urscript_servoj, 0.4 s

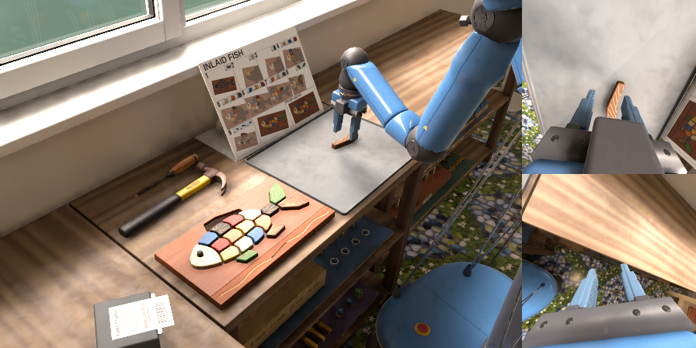R joints 12 -3 140 0 -108 120, 442 -292 200, 47 -10 -88, 64 -65 42, 42. L joints -6 11 103 0 -113 106, 487 171 71, 0 0 -100, 99 16 0, 49. Torso joints 609. Base. Camera -441 1143 876, 66 -47 -59, -58 -82 1
servoj([0.2111, -0.0510, 2.4421, 0.0038, -1.8855, 2.0963]) # right
rq_move(142) # right
servoj([-0.1108, 0.1841, 1.7929, -0.0034, -1.9745, 1.8442]) # left
rq_move(123) # left
set_torso([0.609])
set_base([0.000, 0.000, 0.0000])

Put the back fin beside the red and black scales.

servoj([0.2114, -0.0521, 2.4438, 0.0049, -1.8857, 2.0964]) # right
servoj([-0.2042, 0.2452, 1.6357, 0.0002, -1.8765, 2.0357]) # left
set_base([0.000, 0.000, -0.0001])
